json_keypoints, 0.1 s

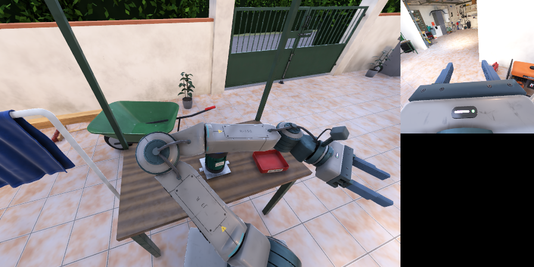R 220 -236 433, -52 -85 -13, -85 53 -6, 69. Base. Head 7 42. Camera 6 160 751, 73 9 -67, 12 -99 0
{"arm": {"points": [282.4, -134.5, 448.5, 257.9, -259.4, 436.0, 182.8, -212.8, 430.9]}, "base": [0.0, 0.0, 0.000], "head": [0.119, 0.738]}

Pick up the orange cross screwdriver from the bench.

{"arm": {"points": [308.1, -88.8, 454.9, 282.2, -211.9, 438.7, 211.9, -169.0, 434.8]}, "head": [0.116, 0.738]}
